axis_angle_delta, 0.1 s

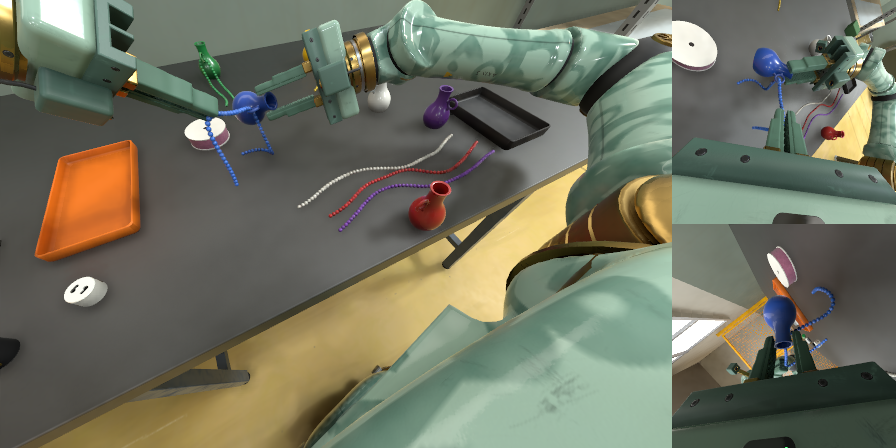R 588 -178 96, 42 87 -25, -43 -5 -90, 24. L 556 -85 135, 4 -73 -68, -73 -49 48, 3. Camera 269 -45 271, 43 -35 -83, -63 -78 0

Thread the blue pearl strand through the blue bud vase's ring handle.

right position: 0.0 0.0 0.0; rotation: 0.61 -0.79 -0.04 0.2; gripper: 1.4
left position: 0.0 0.0 0.0; gripper: 0.0
